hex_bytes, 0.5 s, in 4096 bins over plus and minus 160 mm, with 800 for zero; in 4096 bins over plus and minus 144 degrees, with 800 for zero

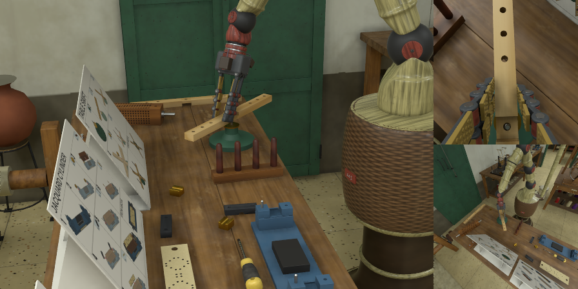R -3 646 1737, -23 93 -29, -80 -1 60, 31. Base. Camera 1536, -1 39 92, 100 3 0

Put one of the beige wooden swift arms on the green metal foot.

7AC8038CE800800800E21800800800
